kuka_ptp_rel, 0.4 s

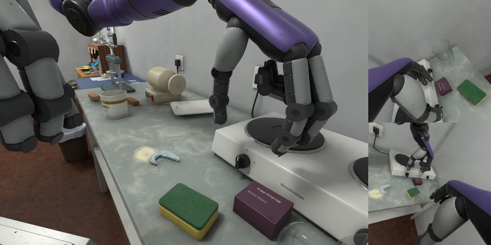R joints 46 25 -57 123 20 -105 64, 653 -110 230, 0 0 -100, 100 0 0, 168, tips 26 -18 216, 37 182 218, 7 183 219, -22 184 213, -49 181 180. L joints 55 4 -34 58 36 -70 -8, 975 79 154, -5 1 -100, -82 57 5, 105, tips 26 -16 218, 42 -148 220, 11 -148 219, -18 -71 116, -37 -69 105. Torso joints 632. Camera 927 -272 306, -20 89 -40, 98 22 0

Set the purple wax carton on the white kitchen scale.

R: PTP_REL {A1 0.06, A2 -0.08, A3 -0.02, A4 0.00, A5 0.00, A6 -0.10, A7 0.01}
L: PTP_REL {A1 6.41, A2 -5.83, A3 -5.87, A4 -18.49, A5 7.00, A6 10.27, A7 -6.74}
L: GRIP(105.6)
